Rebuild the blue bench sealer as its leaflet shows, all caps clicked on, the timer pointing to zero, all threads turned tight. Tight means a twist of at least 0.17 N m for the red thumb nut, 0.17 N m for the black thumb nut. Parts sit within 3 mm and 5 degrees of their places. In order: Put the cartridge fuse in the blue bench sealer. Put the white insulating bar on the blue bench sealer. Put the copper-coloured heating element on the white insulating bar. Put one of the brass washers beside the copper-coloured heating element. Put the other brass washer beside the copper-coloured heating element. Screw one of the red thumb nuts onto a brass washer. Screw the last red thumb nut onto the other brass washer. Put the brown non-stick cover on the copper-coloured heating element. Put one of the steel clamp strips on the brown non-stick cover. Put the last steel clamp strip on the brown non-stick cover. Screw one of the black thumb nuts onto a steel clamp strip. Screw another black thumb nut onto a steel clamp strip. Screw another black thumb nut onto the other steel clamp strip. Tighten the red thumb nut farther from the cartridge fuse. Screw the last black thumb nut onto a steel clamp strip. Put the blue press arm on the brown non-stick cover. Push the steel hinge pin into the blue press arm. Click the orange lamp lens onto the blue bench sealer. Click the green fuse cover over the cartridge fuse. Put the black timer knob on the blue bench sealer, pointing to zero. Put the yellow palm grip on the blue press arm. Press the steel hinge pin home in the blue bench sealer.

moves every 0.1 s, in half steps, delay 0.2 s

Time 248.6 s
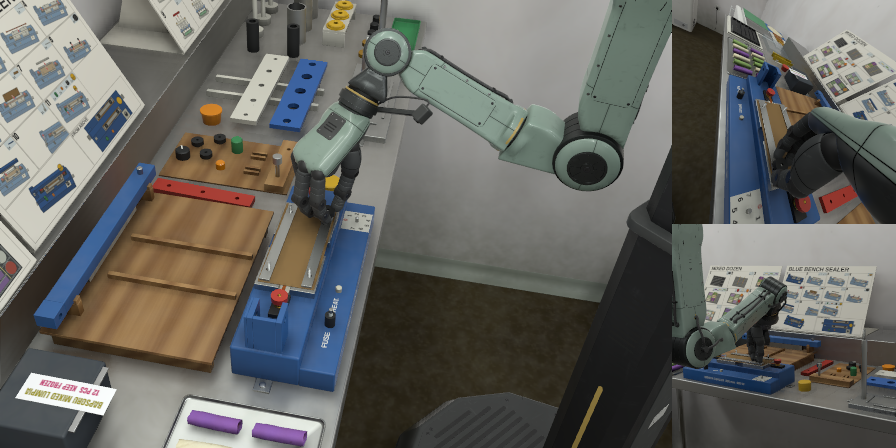C541 R505691480500600499424500435015t519537649i531571650m508572650r487552568e604659480

R485498453t500504499i500498499m500498499
R474498449500500500500t501503500i501504501m500503501
R461500456t502508499i501507502
R452502481m500504501
R455502507t498503499i500503500m500503500r500500501
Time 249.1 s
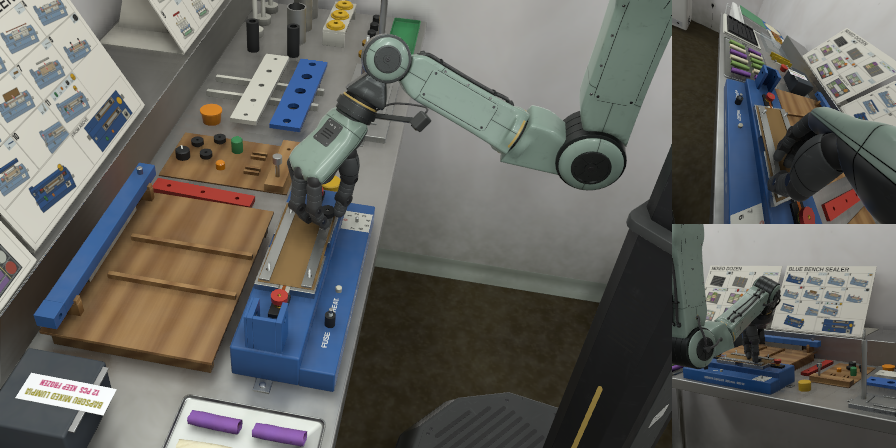C541 R504690475500600500422500437021t520527650i530567648m508568648r487552568e603659480

R473498529t500498500i500506500m500506500r500498504
R494498539t500494500i500509500m500509500r500499506
R514498537t500493500i500509500m500509500r500499506
R529500527t500496500r500499506
R539502510r500498505
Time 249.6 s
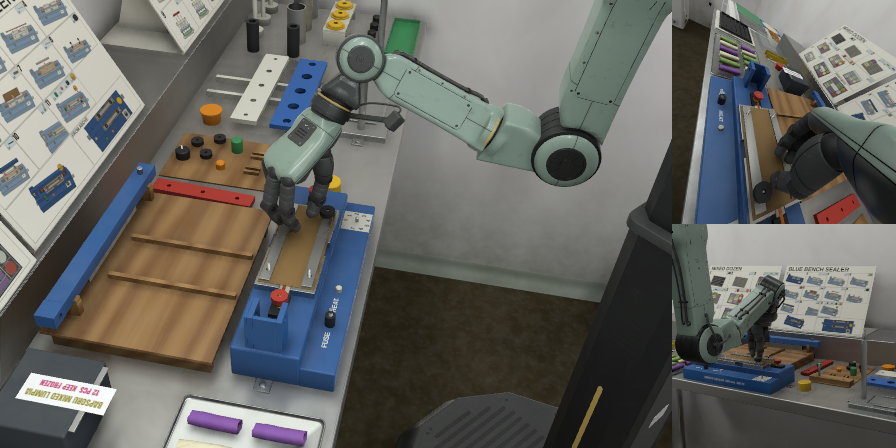C541 R495690475500600500422500437023t519534649i531576650m508576650r487551570e595658482

R542502493t502495500r500498504
R533502472t505495500r500499503
R515500458t508498500
R489500457t508503500
R468500463t506506500m501500500
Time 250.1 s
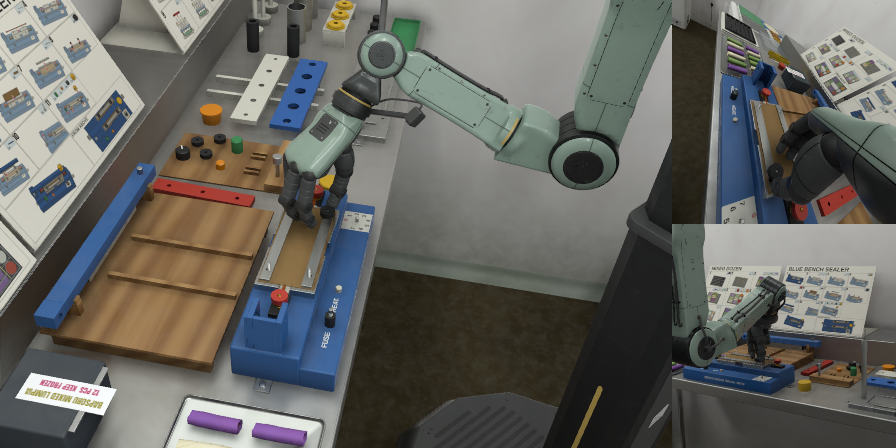C541 R503690478500600500422500437040t515524648i531583650m508583650r487548579e603659480

R458500485t502508500
R457500507t498508499
R471498527t495506499
R492498537t495503500
R512500537t497500500
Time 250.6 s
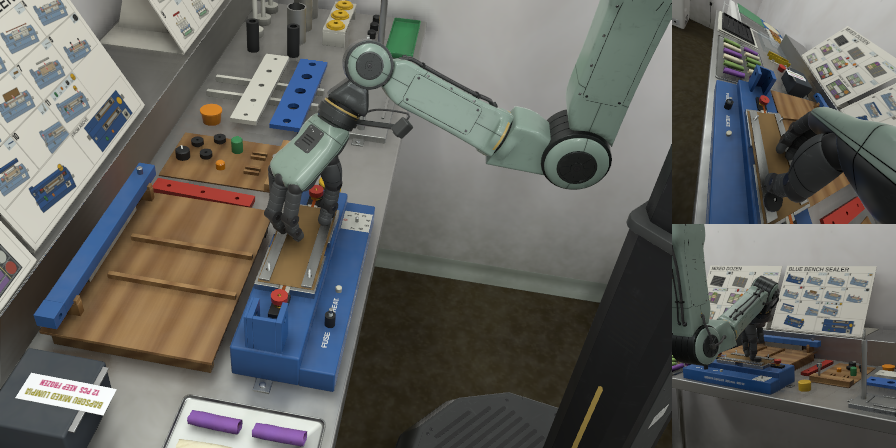C541 R496691472500600500422500437035t525529649i531583650m509583650r487548580e597659481

R529500529t498497501
R539500510t499496501
R541500491t501494501
R531502472t505494501
R515502458t508497501
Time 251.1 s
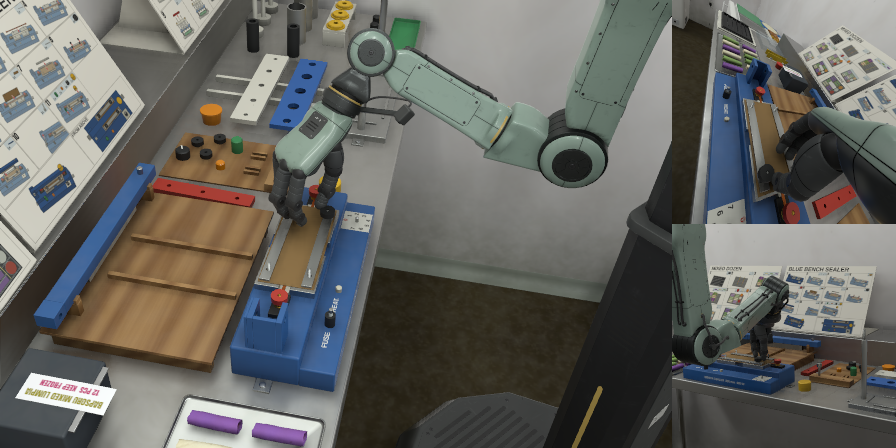C541 R499690480499600500422499437031t515533648i531583650m509583650r487548580e599659481

R491500455t509502500
R470500463t507506500
R456500485t503509499
R455498507t499509499
R469498526t495507499
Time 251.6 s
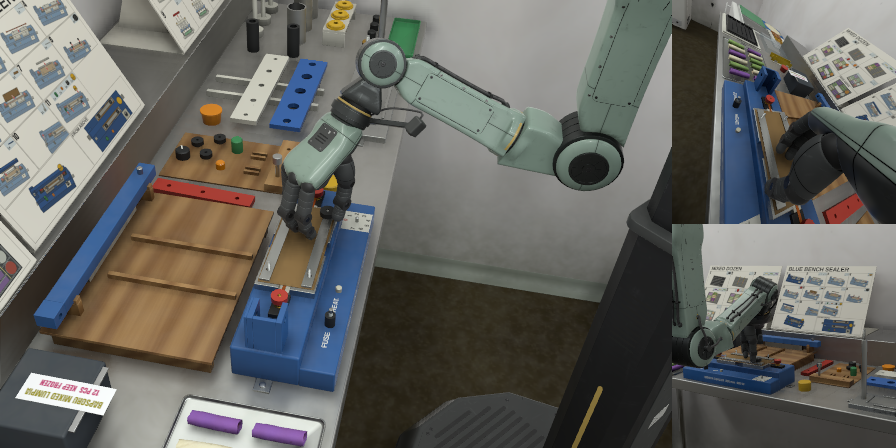C541 R501691471500600500422500437042t523522650i531583650m509583650r487548580e602659480

R490500537t495502499
R512500537t496499500
R529498529t497497500
R541500509t499495501
R541500491t501494501
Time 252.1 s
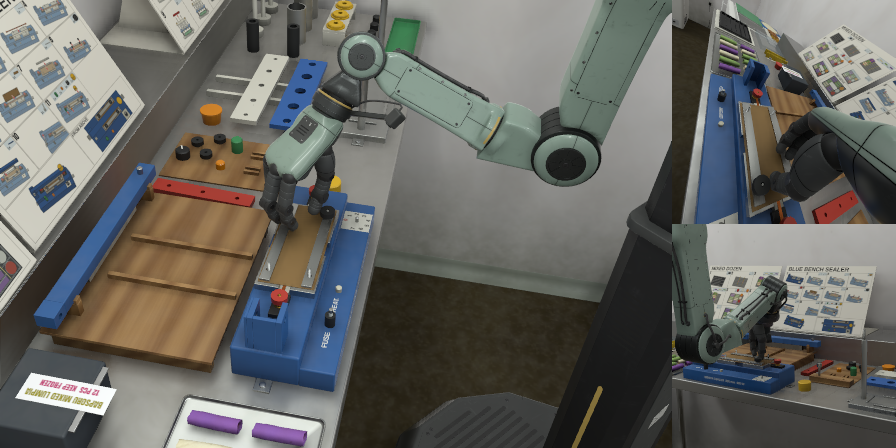C541 R496690478500600500422500437030t520534648i531583650m509583650r487548580e596659482

R531502472t505494501
R513502458t508497501
R489502457t508502501
R468500463t506506500
R456500485t503509499
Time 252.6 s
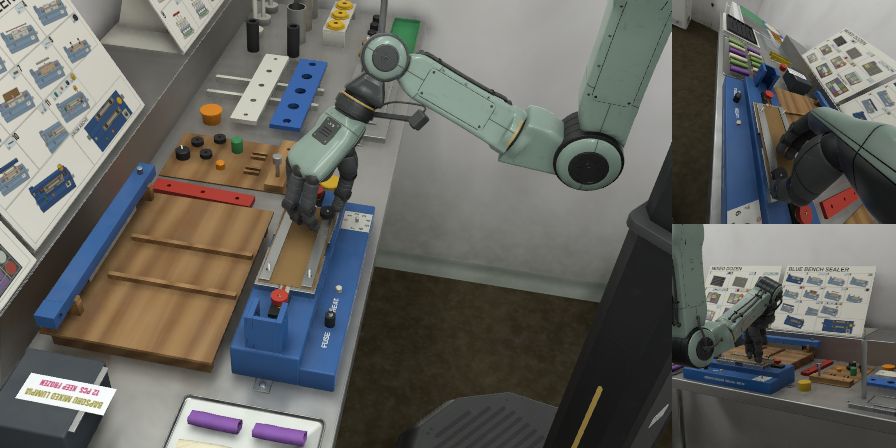C541 R504690475500600500422500437042t517522649i531583650m509583650r487548580e604659480

R457500507t499510499
R469498526t495507499
R488498538t495503500
R512498537t496499500
R529500529t498497500
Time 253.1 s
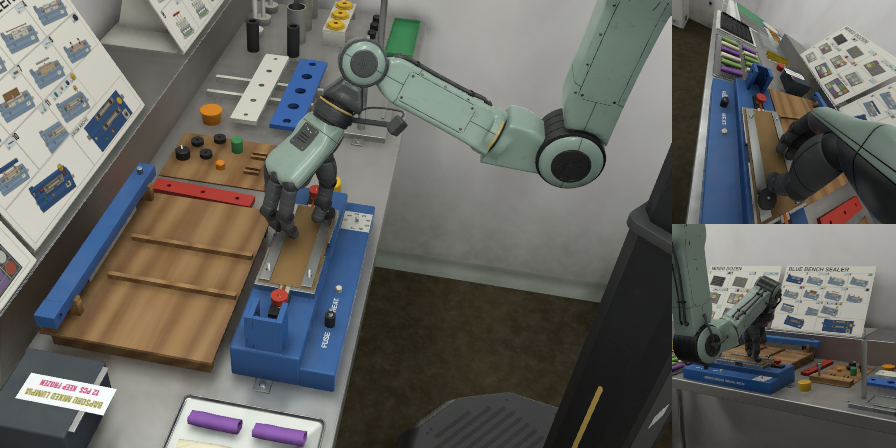C541 R495691474500600500422500437033t523532648i531583650m509583650r487548580e596659481

R539502510t499494501
R542500493t501493501
R529500491t504493501
Rt507497501
R502502496t506499500
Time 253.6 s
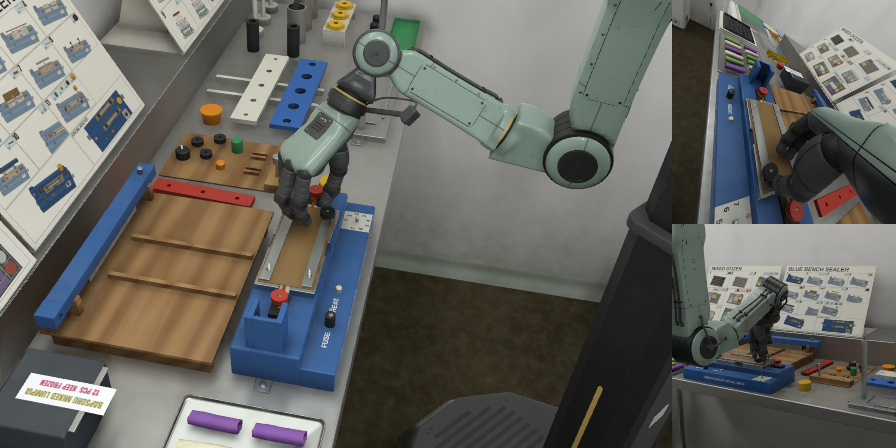C541 R501690479500600500422500437035t514529648i531583650m509583650r487548580e601659480

Rt504501500
Rt502502500
Rt501503500
R501498490t500504500
R503500471
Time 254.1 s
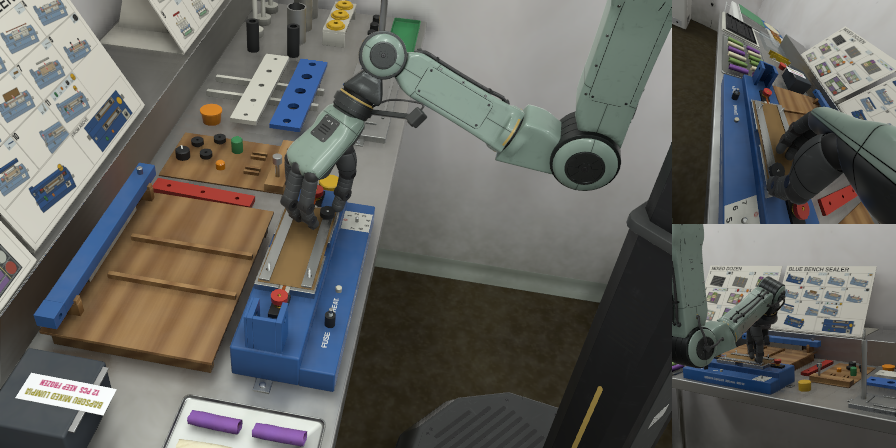C541 R503691479500600500422500437039t521525649i531583650m509583650r487548580e603659480

R495500460t500505499
R478500462t501508499
R463500476t499509499
R455500497t497509499
R464500518t496506499
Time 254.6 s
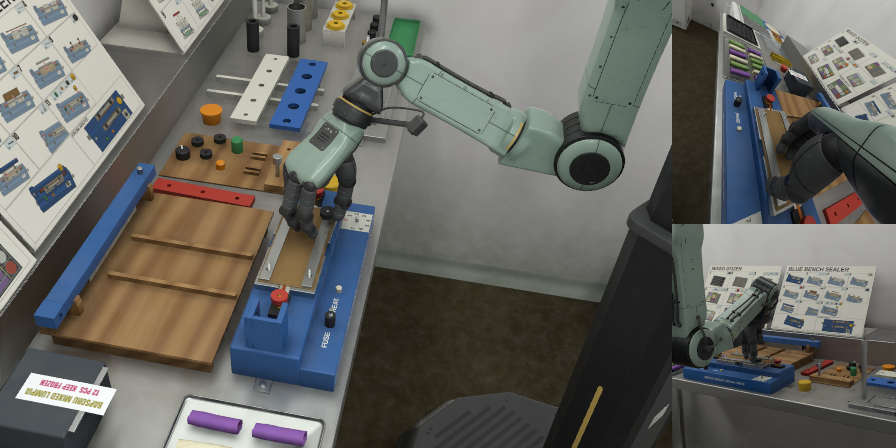C541 R502691472500600500422500437040t523524649i531583650m509583650r487548580e602659480

R480498535t498500500
R502498538t499497500
R524500535t500496500
R537500520t500497500
R540500501
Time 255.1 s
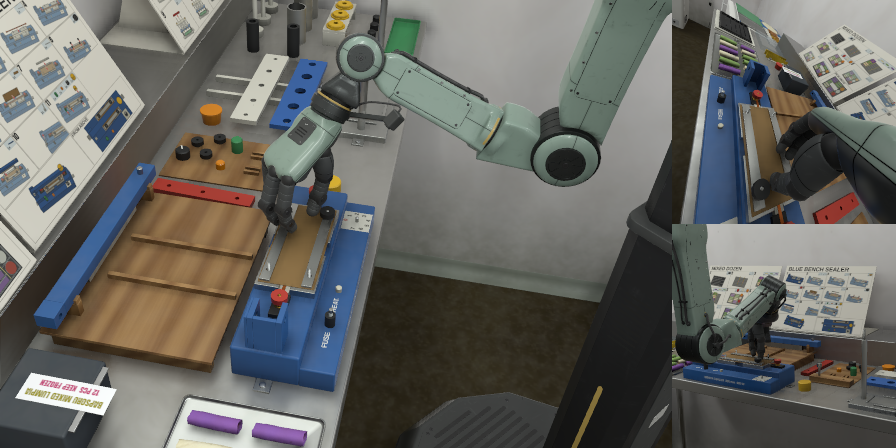C541 R494691476500600500422500437032t520533648i531583650m509583650r487548580e595658482

R536502482t504494501
R524502463t507496501
R503502455t509500501
R479500458t508505500
R461500474t504508500
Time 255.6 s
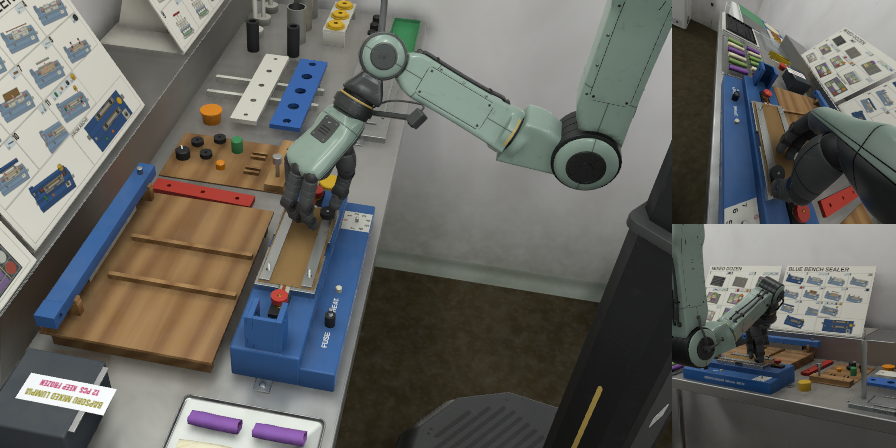C541 R503691477500600500422500437042t515523649i531583650m509583650r487548580e603659480

R453500497t501509499
R464500518t498506499
R480500535t495505499
R502500538t496500500
R522500534t496498500
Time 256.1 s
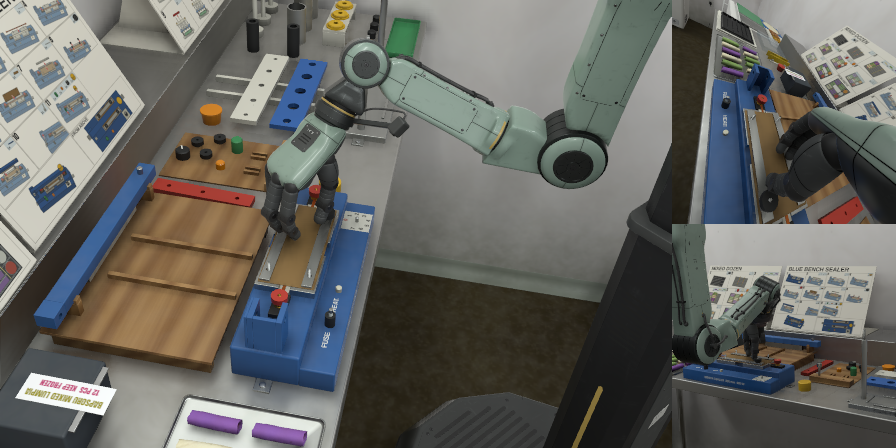C541 R496691472500600500422500437035t525529649i531583650m509583650r487548580e596659481

R537500520t497495501
R542500501t500493501
R538500484t502492501
R527502469t506493501
R508504461t508498501
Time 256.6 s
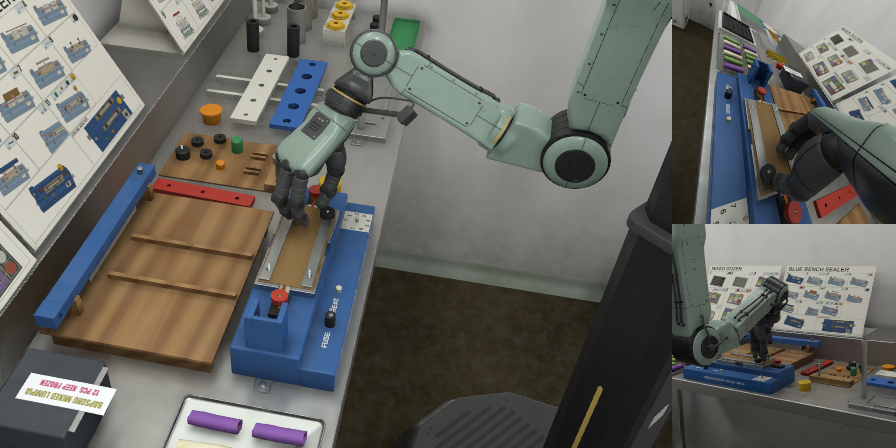C541 R500690479499600500422499437032t513532648i531583650m509583650r487548580e600659481

R488502461t508502501
R473500471t506506500
R462500486t503509499
R462500502t499511499
R468498516t495511499
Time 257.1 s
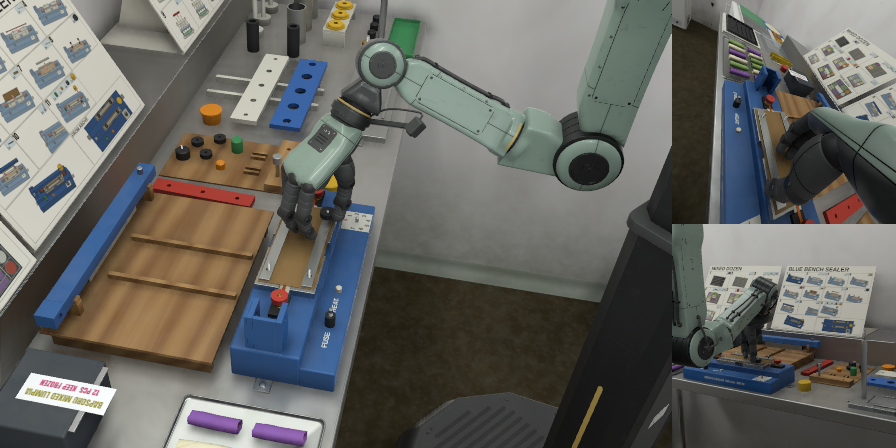C541 R501691472500600500422501437044t523520650i531583650m509583650r487548580e602659480

R479498529t493508499
R494500535t492504499
R512500533t495500500
R527500525t496497500
R533500510t500496500
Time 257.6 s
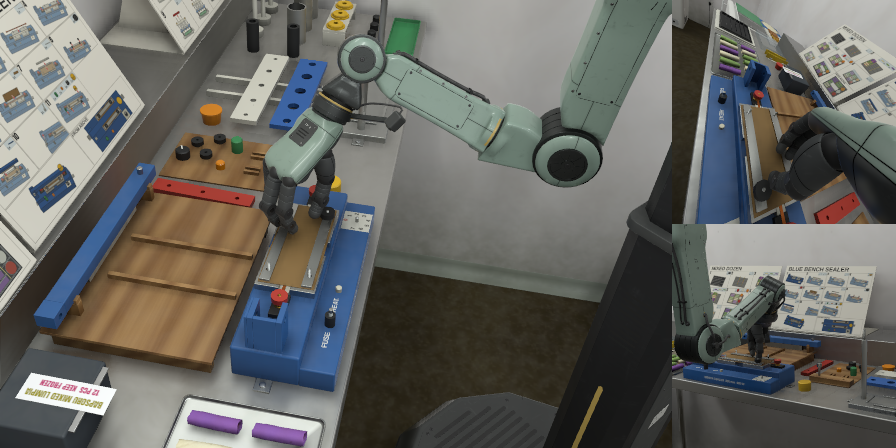C541 R495691476500600500422500437031t522534648i531583650m509583650r487548580e596658481

R536500496t502494501
R532502480t504494501
R522502467t507494501
R510504461t511495502
R493504458t515499502
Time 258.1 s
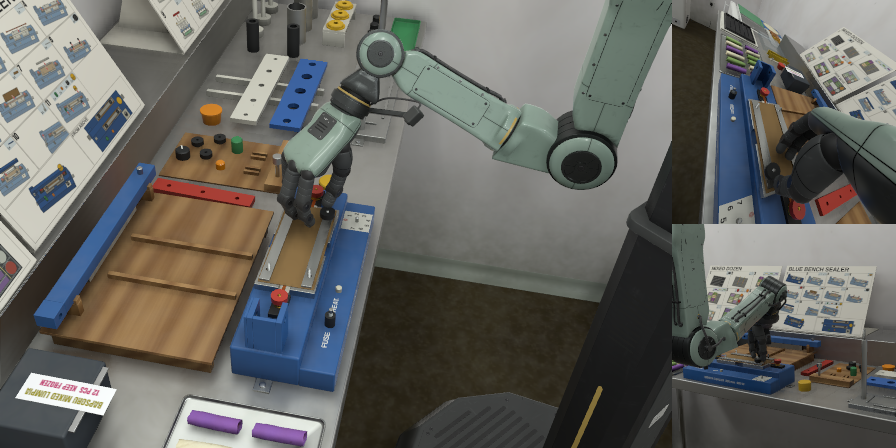C541 R502690479499600500422499437034t511531647i531583650m509583650r487548580e602659480

R482506464t519505502
R471508473t522512501
R469512489t522517500
R469512508t519523498
R478512519t516530497
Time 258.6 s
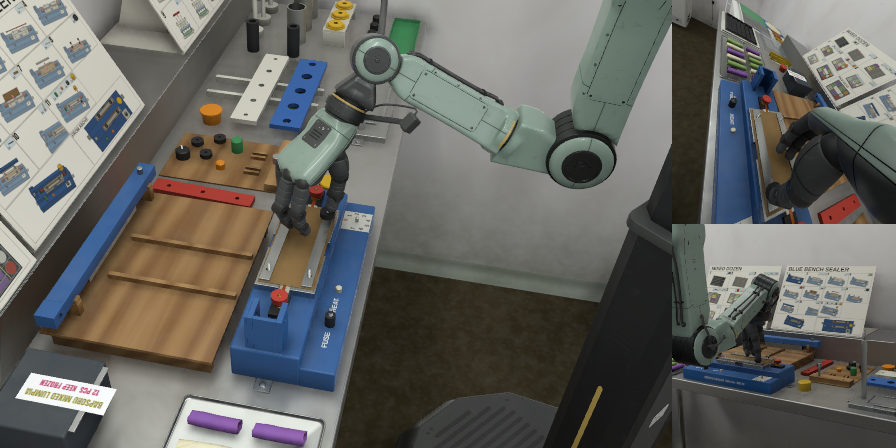C541 R499689472500600502423501437052t513512649i531583650m509583650r487548580e599659480

R491512525t509534496
R498512518t503536495
R497514506t498534494
Rt496532494
Rt494531493
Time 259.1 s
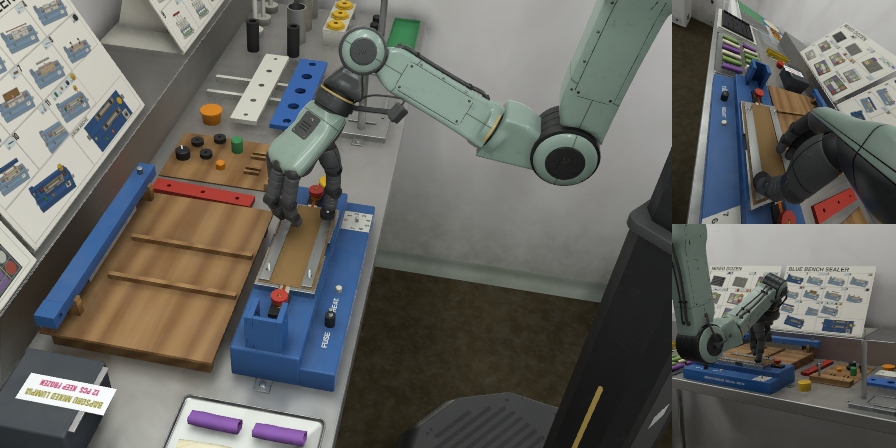C541 R497689478502600501422502437045t534519650i531583650m509583650r487548580e595658482

Rt493532493
R489508493t487512498m500499500
R491498495i499497499m499497499r500500499
R502492500t489516497i499495499m499495498r500500496
R519494504t492520496i499493499m499494498
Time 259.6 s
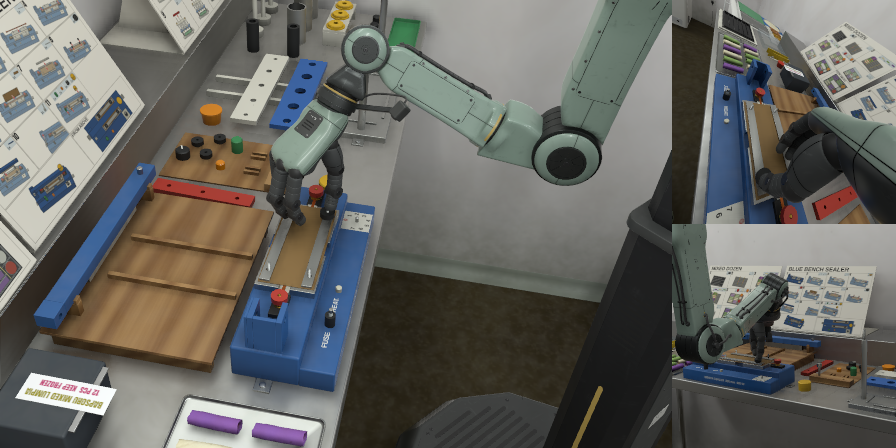C541 R498689479503600501422503437041t532523649i531583650m509583650r487548580e595658482

R533500506r500500496
R537502508i500496500m500497500r500500497
R529506505t498490503i501505501m501505502r500500504
R512512503
R500514500
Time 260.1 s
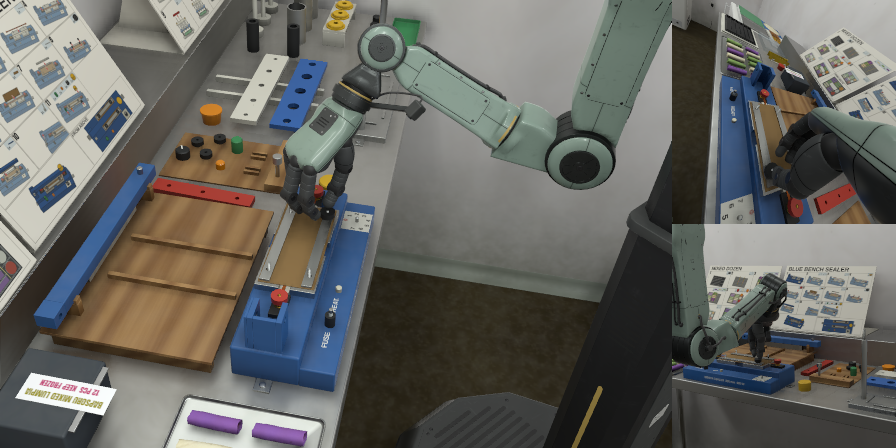C541 R503688480500600500422500437015t521542646i530576649m507577648r487548575e602659480

R498508498
R500502498500486500500
R502500498500460500500
R500500498500442500500
R498500500500436500500
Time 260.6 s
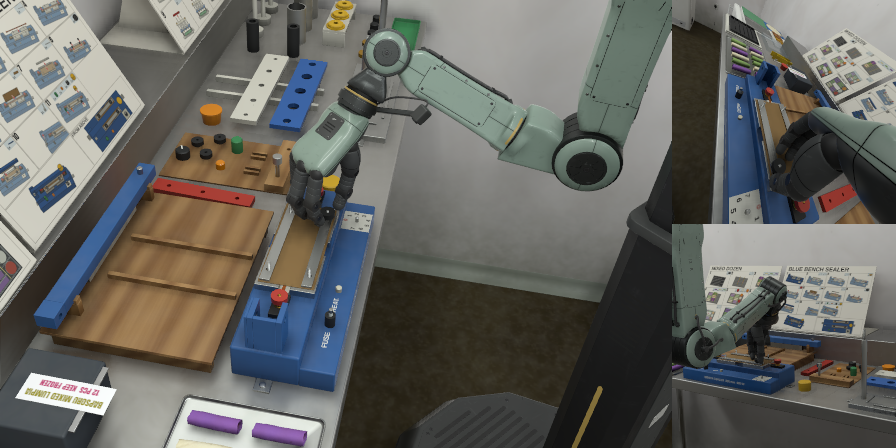C541 R505691480500600500425500434032t519530649i531581650m508582650r487548580e603659480

R498500502500450498500
R500502502500476498500
R502504500
hold
hold
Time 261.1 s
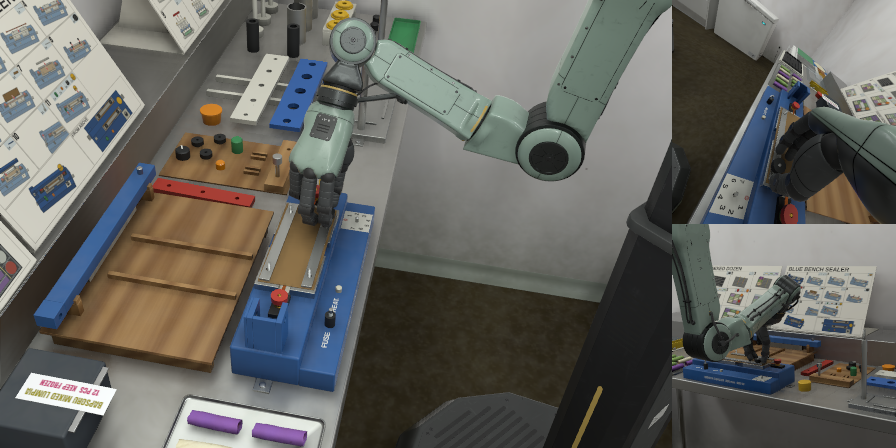C541 R505691480500600500461500408032t519530649i531581650m508582650r487548580e591658484

hold
R498500500
hold
Rt501505500i500497500m500497500
Rt501507500i500496500m500495500
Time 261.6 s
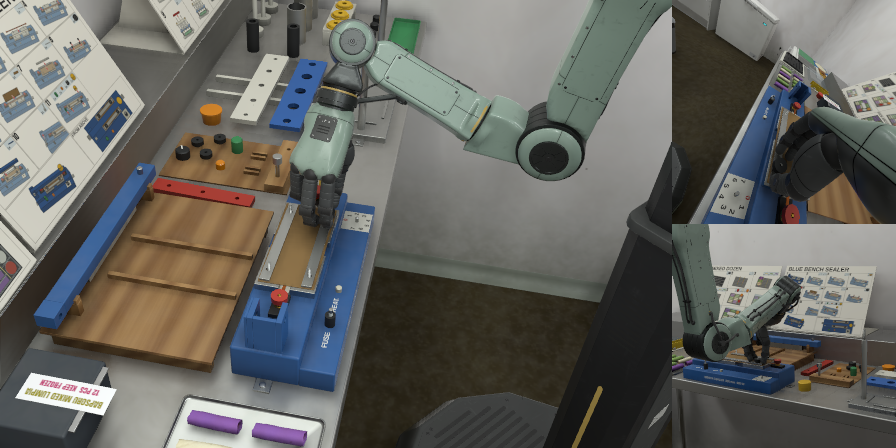C541 R505691480500600500461500408032t519530649i531581650m508582650r487548580e590658484

Ri500496500
Rt500505500i500496500m500495500
Rt500500499i500496500m500495500
Ri500496500m500495500
Ri500496500m500495500
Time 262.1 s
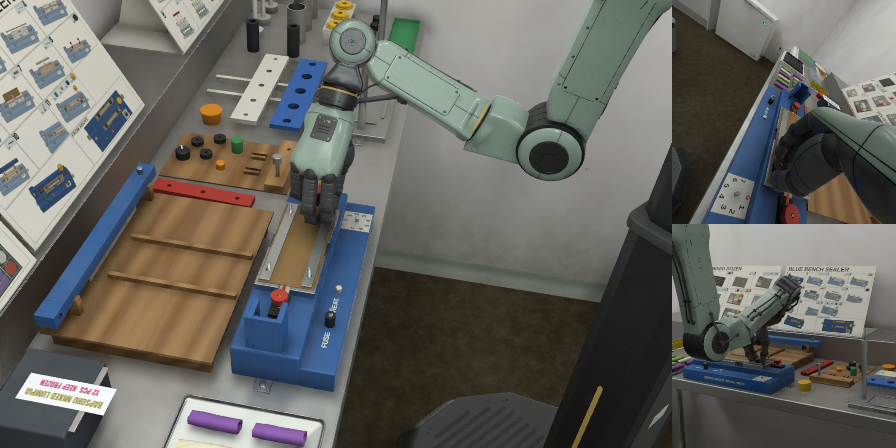C541 R505691480500600500461500408022t520536649i531577650m508577650r487548580e590658484

Ri500496500m500495500
Ri499500500m499500500
Rt501511498i499496499m499496498r500500499
Rt502522494i498491497m499492496r500500496
Rt503529490i498487495m500488494
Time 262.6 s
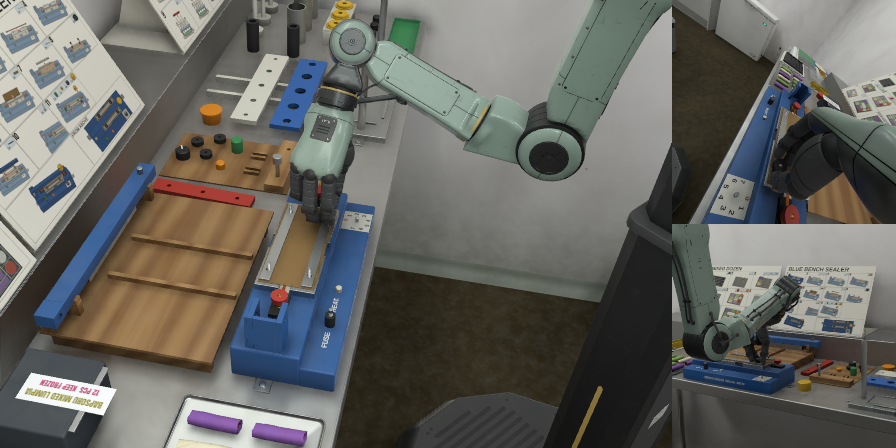C541 R505691480500600500461500408019t520534648i531573650m508571650r487548580e590658484

R500500500500520500500i498487495m500488494r500500496
R498500498500556500500t503527490i498485495m499487494r500500497
R500498498500578500500r500500497
R500498500500580502500t506528490i497488496r500500497
R498500500500576502500t509528490m499486493r500501497
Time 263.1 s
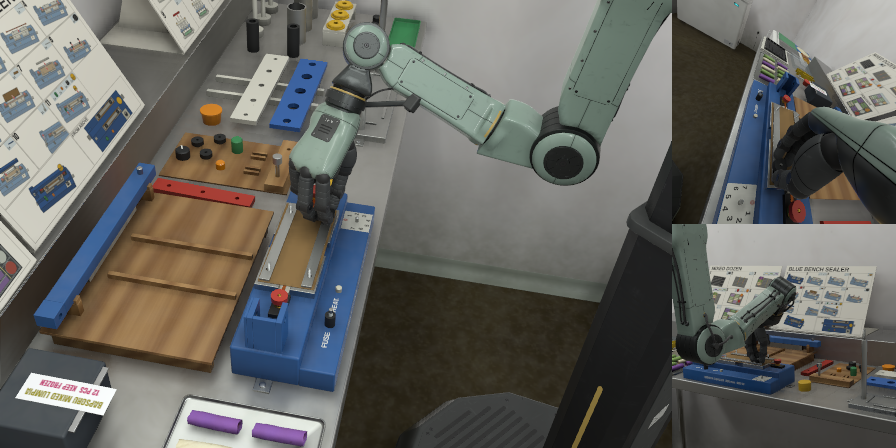C541 R505691480501600500437500422014t516537648i531570649m508571649r487548574e596658482

R496500500500570502500
R496498500502566502500t512528491m500486494r500501497
R496498500502562502500
R496498502502560502500t514528490i498489495m500487494r500501498
R496498502500558502500
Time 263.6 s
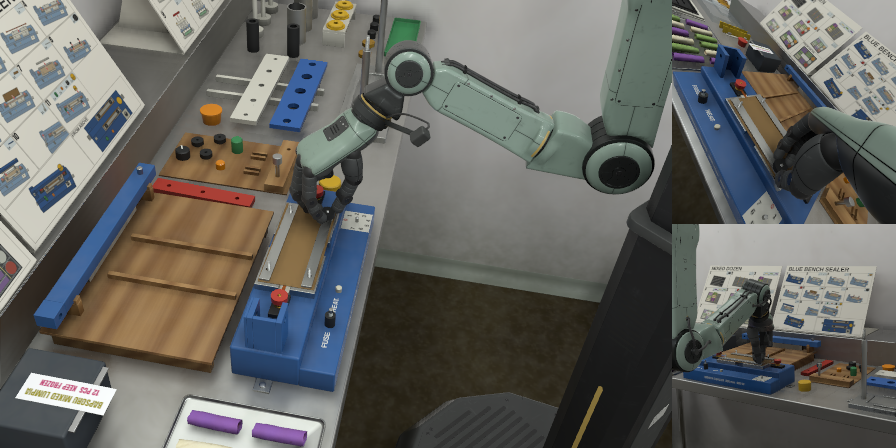C541 R505691480501600500402501479012t513538648i531569649m507570649r487550570e613658478

R496500502500558500500t514528490r500502499
R496498502502558500500
R496498502502558500500
R498498504500558500500t515528490m499485493
R498498504500564500500
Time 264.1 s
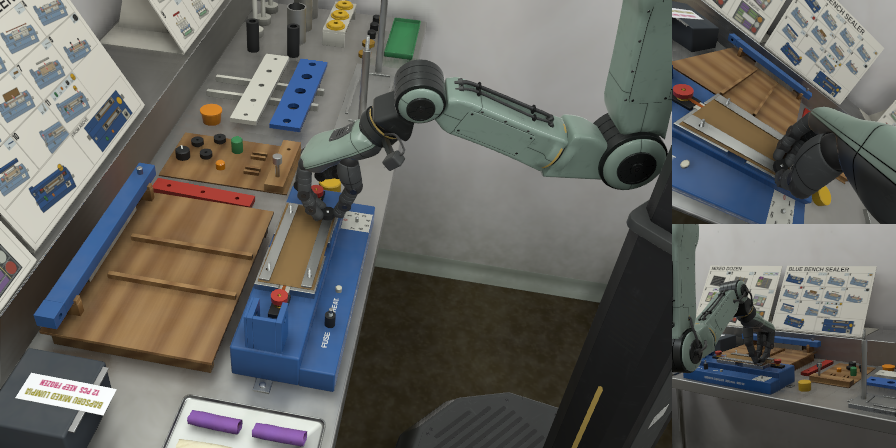C541 R505691480500600500406500533012t513538648i531568648m508570650r487552568e618658480

R498500504502568500500t517528490
R498500504502574498500
R498498504500580498500
R498498504500566498500
R500498504502534498500t519529489i497491497
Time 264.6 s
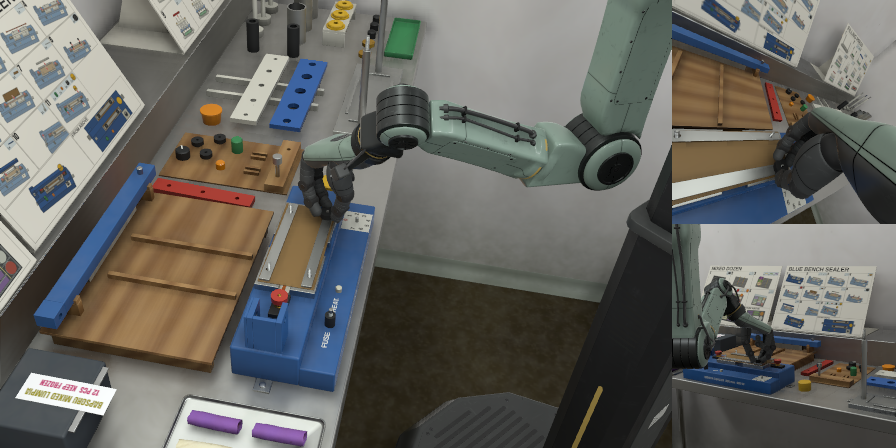C541 R505691480499600499443500582012t513538648i531567648m507571650r487552568e608659480

hold
R500498504500504498500
hold
Rt520529489i497490496m500484492
hold
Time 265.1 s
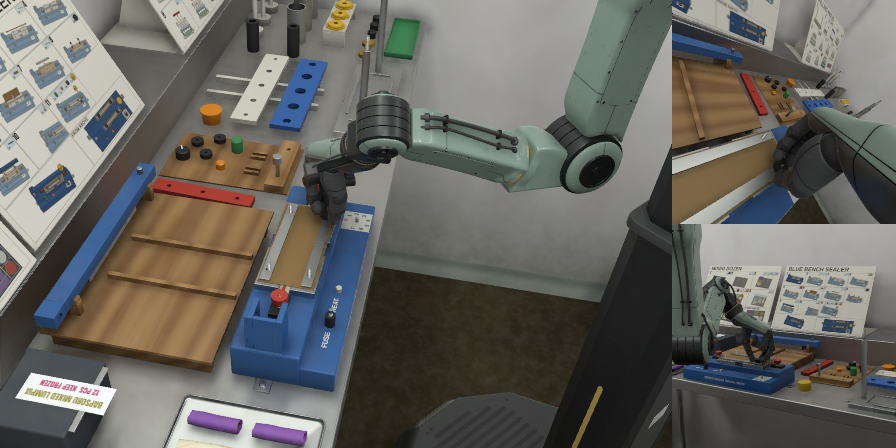C541 R505691480499600500462500592012t513538648i531568649m507571650r487552568e600659478

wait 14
Rt511515496i498495498m500491496
Rt499500500i500499500m500499500
Rt500499500i500501500m500501500
hold
Rt502500500i500502500m500501500
Rm500501500
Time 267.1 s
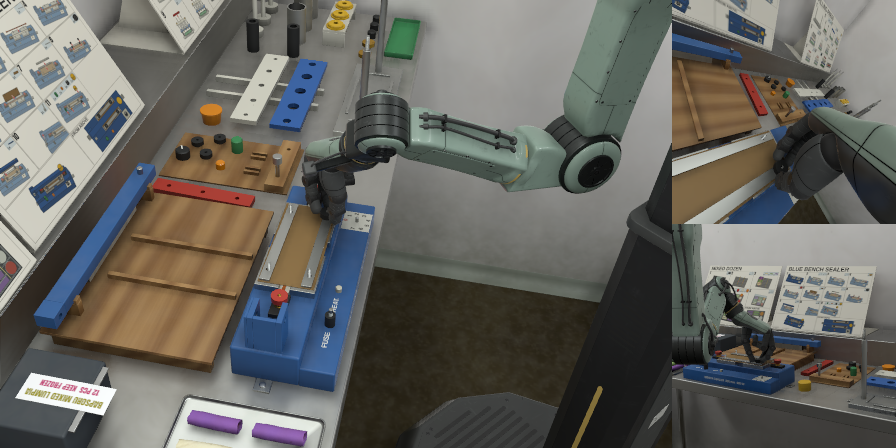C541 R505691480500600500462500593016t512535648i532568649m507572650r487552568e599659478

Rt502497500i500506500m500505500r500500501
Rt505494500i500512500m500509500r500498505
Rt507493500i499512501r500497508
Rt505497500i499507501m501505500r500497508
Rt502501501r500499506
Rt500502500r500500504
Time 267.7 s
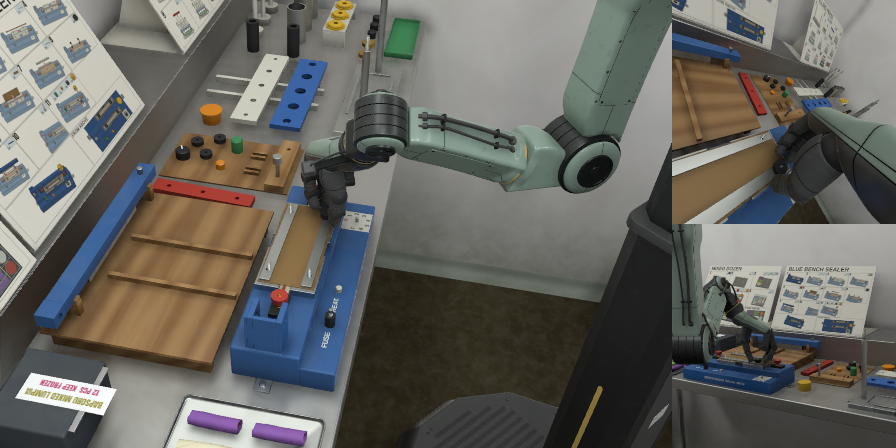C541 R505691480500600500463500593032t517529648i531580649m507580650r487550572e599659478

hold
hold
Rt500499500i500501500m500501500r500500501
R498498498
R500486498
R502474500
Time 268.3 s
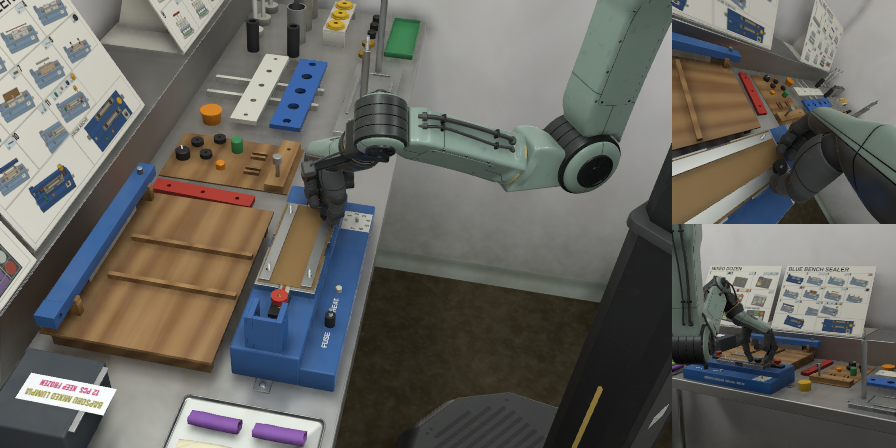C541 R505691480500600500463500593033t519530648i531582650m508582650r487549579e599659478

R506468503
R509468509
R496482521500494500500
R478498533500488500500
R457506549500484500500
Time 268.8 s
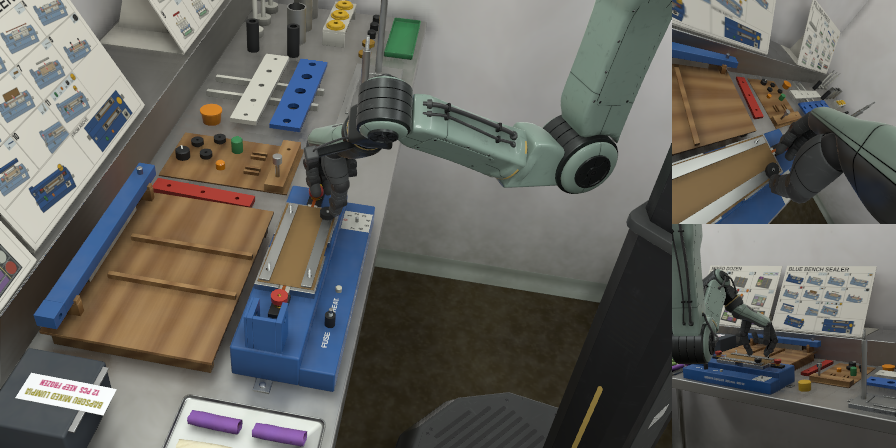C541 R506684481500600500463500593034t519529648i531583650m508583650r487549580e598659478

R443510563500480500500
R436514574500476500500
R433516580502474502500
R431518580502472502500
R431520580500472502500
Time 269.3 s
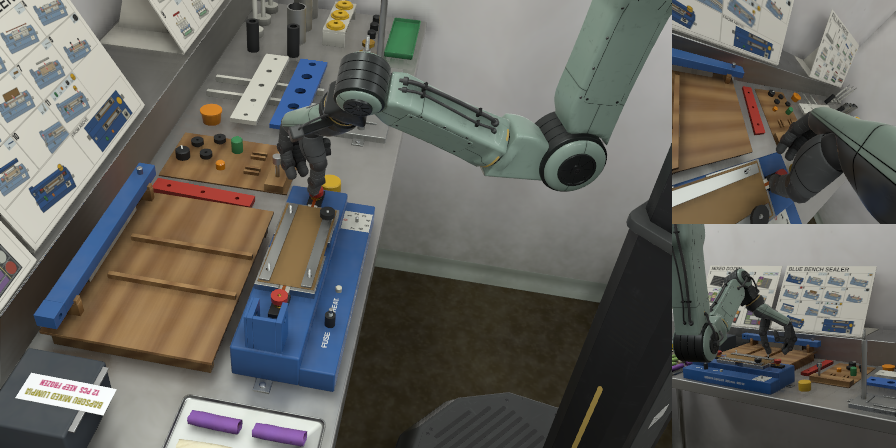C541 R494686496501600499447501585034t519529648i531583650m508583650r487549580e593658479

R431520580500472504500
R431520580502472504500
R433520580502474504500
R433520580500474504500
R431520580500472502500
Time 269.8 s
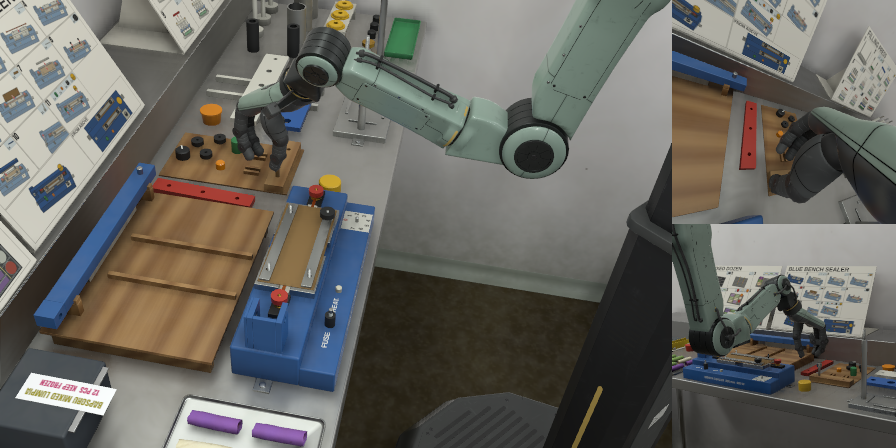C541 R475692518501600499427501568034t519529648i531583650m508583650r487549580e581656484

R431518582500474502500
R433518580500474504500
R434516576502474504500
R438512572502476504500
R443510565500478502500
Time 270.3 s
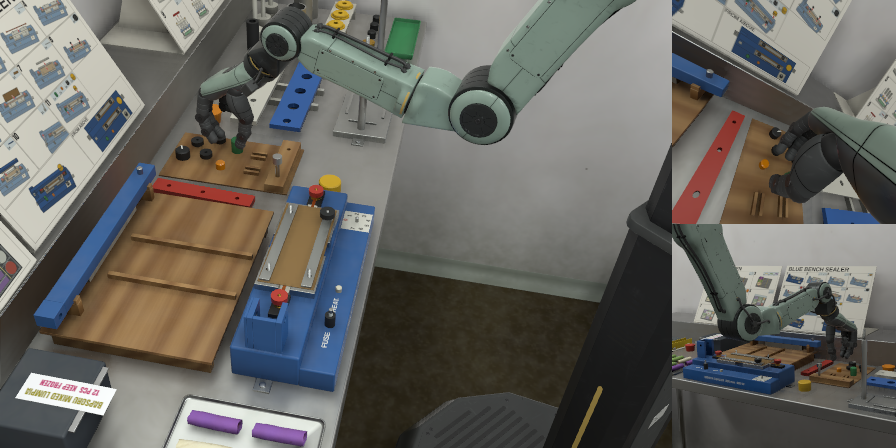C541 R457697540501600499412502547034t519529648i531583650m508583650r487549580e564649497

R452508554500482502500
R463502543500486504500
R479500527500492502500
hold
hold
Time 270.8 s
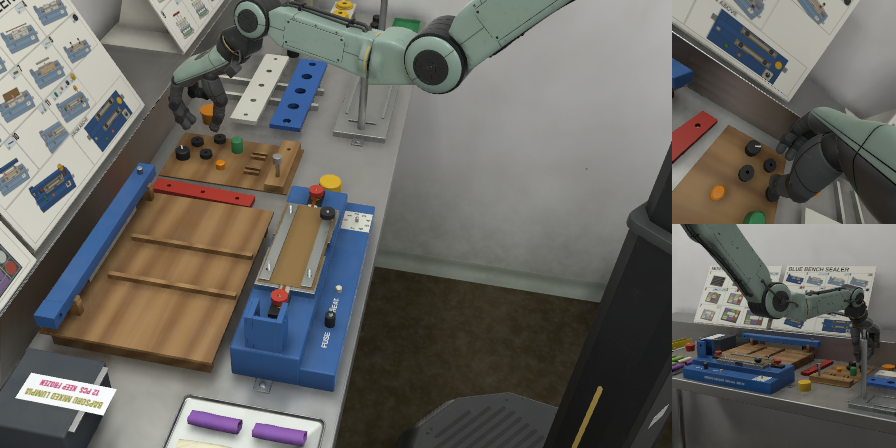C541 R443700557501600499404501529034t519529648i531583650m508583650r487549580e548636511

hold
hold
R498500500
R498504498
R497518490
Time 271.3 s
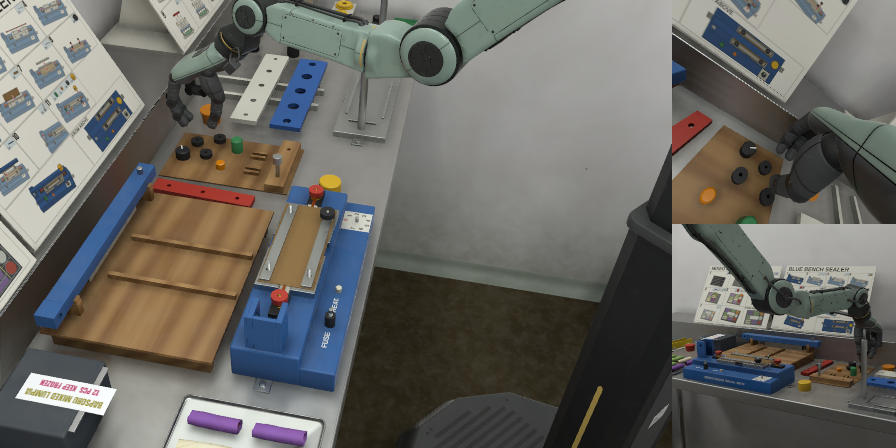C541 R442700558500600500404501528034t519529648i531583650m508583650r487549580e547634512

R496530486
R497532488
R499530492
R500524496
R500516498
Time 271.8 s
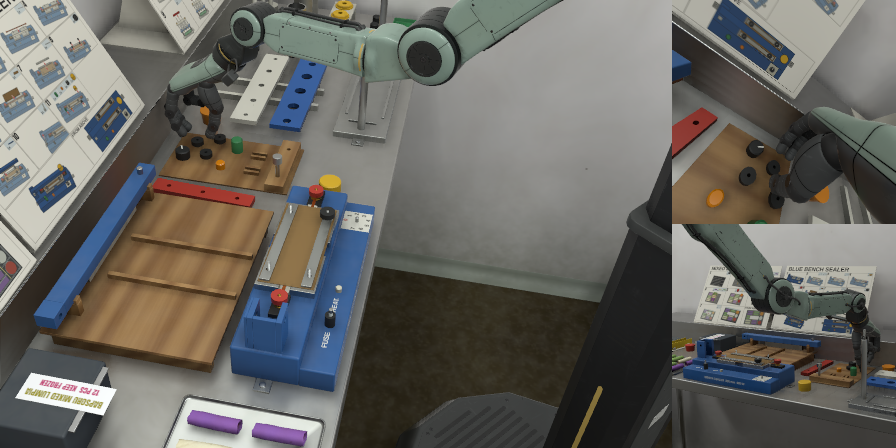C541 R441706556501600500404501528034t519529648i531583650m508583650r487549580e545634512

R502508500
hold
hold
R500500500i500499500m500499500
Rt500504500i500496500m500495500
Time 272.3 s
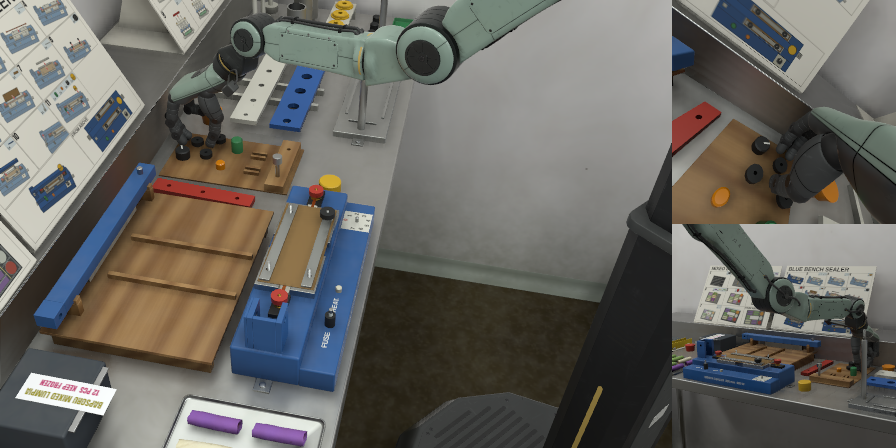C541 R441709555500600500404500528035t519529648i531583650m508583650r487549580e545634512

Rt500505500i500495500m500494500
Ri500495500m500494500
Rt500504500i500495500m500494500
Rt500504500i500495500m500494500
Ri500495500m500494500
Rt500501500i500495500m500499499
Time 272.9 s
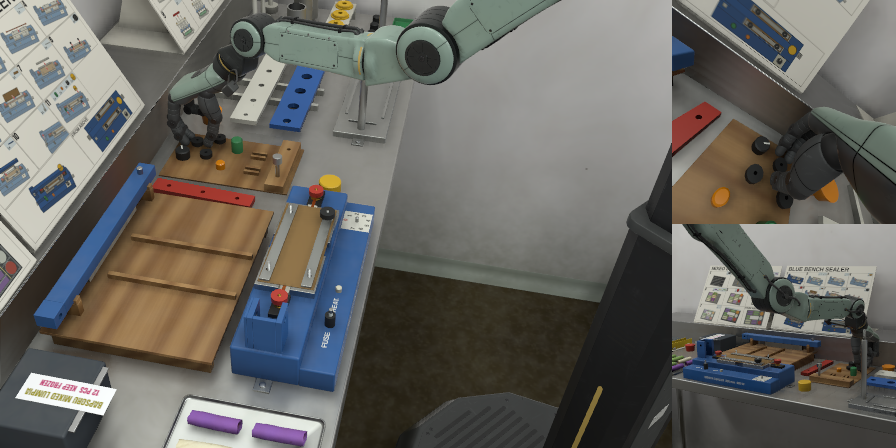C541 R441709555500600500404500528023t519534648i531577650m508576650r487549580e545634512

Ri500499500m500498499
Rt501507498i499497499m500496498r500500499
Rt501513497i499495498m499493498r500500496
Rt501514496i499494498m499493497
Ri499494498r500500496
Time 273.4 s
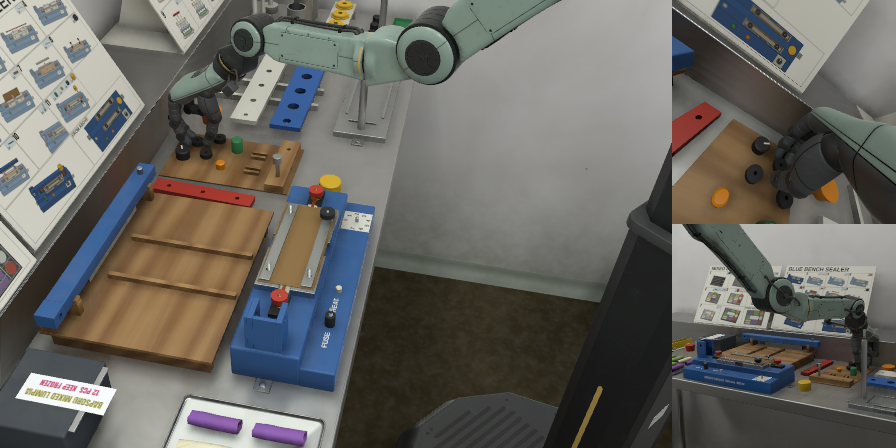C541 R441709555500600500404500528019t519535649i531573650m508573650r487549580e545634512

R500494500t501514497i499493498m500493498r500500497
R500484500r500500497
R502478496t501514496r500500497
R505478491m500493497r500501497
R511478477t500515495i499492497r500501497
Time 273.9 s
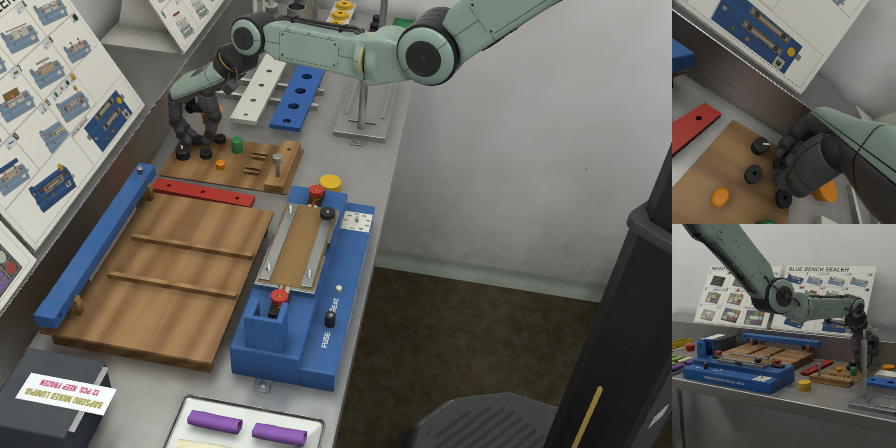C541 R441708555500600500404500528016t520537649i531573650m508571650r487549574e545634511

R521478457r500501497
R533478438500498500500r500501497
R542478423
R547478414
R548480412r500501499
